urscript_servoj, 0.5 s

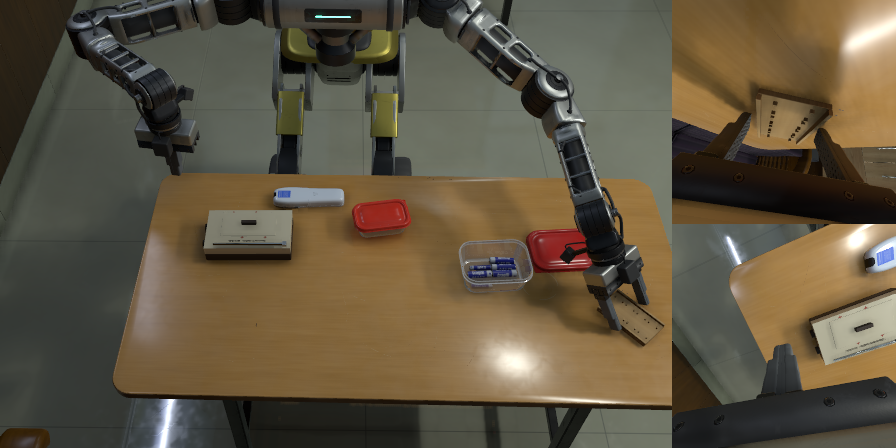R joints 78 71 -71 116 90 -99 51, 380 -310 677, 0 0 -100, 11 99 0, 0. L joints 60 51 -66 44 48 -46 48, 600 597 538, 47 43 -77, -68 74 0, 79. Torso joints 108. Base. Camera 1401 80 1755, -63 -4 -77, -5 100 -1
servoj([1.3577, 1.2353, -1.2408, 2.0321, 1.5663, -1.7195, 0.8902]) # right
rq_move(255) # right
servoj([1.0549, 0.8870, -1.1605, 0.7602, 0.8449, -0.7991, 0.8339]) # left
rq_move(71) # left
set_torso([0.108])
set_base([0.000, 0.000, 0.0000])

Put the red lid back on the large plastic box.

rq_move(254) # right
servoj([1.0900, 0.9647, -1.1344, 0.9403, 0.8572, -1.0533, 0.9737]) # left
rq_move(0) # left
set_base([0.000, 0.000, 0.0001])
